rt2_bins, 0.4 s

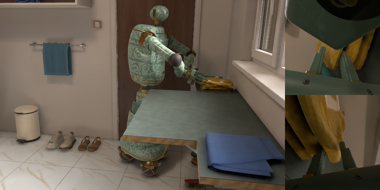R 514 -122 870, 95 -5 -31, 31 7 95, 30. L 489 22 872, 94 -19 -30, -31 -5 -95, 30. Base. Camera 708 -2169 1289, -31 91 -26, 95 33 1

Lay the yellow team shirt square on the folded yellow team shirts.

0 112 129 131 129 127 126 175 112 132 131 128 129 128 175 128 128 128
